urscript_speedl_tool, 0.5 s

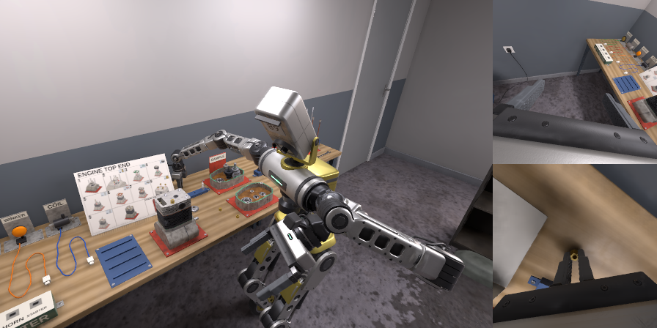R -364 878 1321, 0 100 -1, 10 1 99, 13. L 36 472 395, -79 58 -22, -27 -1 96, 110. Base. Camera 893, 2 47 88, 100 -4 0

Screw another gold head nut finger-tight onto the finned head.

speedl(in_tool([0.000, -0.001, -0.092, 0.00, 0.00, 0.00]), a=5) # right
rq_move(255) # right
speedl(in_tool([0.000, 0.000, 0.000, 0.00, 0.00, 0.00]), a=5) # left
rq_move(0) # left
set_base([0.000, 0.000, 0.000])
